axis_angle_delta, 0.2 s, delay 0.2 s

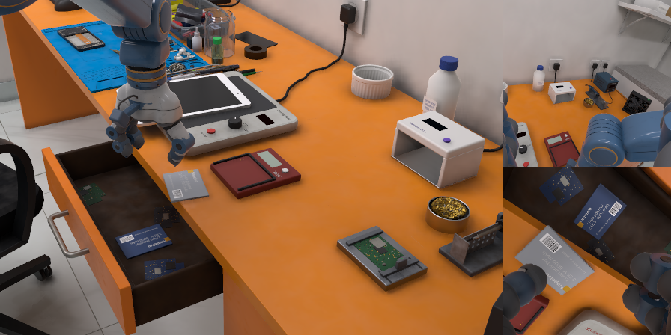R 530 -6 828, 0 0 -100, -54 84 0, 60, tips 0 -42 112, 15 41 114, -15 40 114. L 489 103 1174, 82 -57 -8, -52 -79 32, 115, tips 0 72 116, 15 -71 117, -15 -71 117. Camera 240 -803 1321, 43 73 -53, 86 -50 2

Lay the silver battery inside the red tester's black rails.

right position: 2.8 -1.0 -1.4; rotation: -0.02 -0.02 1.00 28.8; gripper: 6.1; thumb: 0.0 0.0 0.0; index: 0.0 0.1 0.0; middle: 0.0 0.0 0.0
left position: 0.0 0.0 0.0
